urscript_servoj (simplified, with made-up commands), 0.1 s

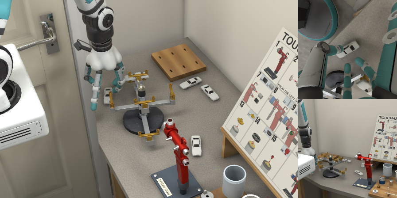R joints -26 27 132 0 21 48, 400 163 48, 0 0 -100, 93 -38 0, 41, tips 0 -29 147, 113 -37 129, 16 23 147, -16 23 146, -112 -37 129. Torso joints 759. Base. Camera 68 -989 1030, 28 70 -66, 91 -41 -4
servoj([-0.4454, 0.4661, 2.3083, -0.0001, 0.3629, 0.8305])
rq_move(189)
set_thumb([0.000, -0.029, 0.147])
set_index([0.113, -0.037, 0.129])
set_middle([0.016, 0.023, 0.147])
set_ring([-0.016, 0.023, 0.146])
set_little([-0.112, -0.037, 0.129])
set_torso([0.759])
set_base([0.000, 0.000, 0.0000])

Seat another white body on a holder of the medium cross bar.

servoj([-0.4449, 0.4810, 2.3042, 0.0003, 0.3519, 0.8304])
set_little([-0.112, -0.036, 0.129])
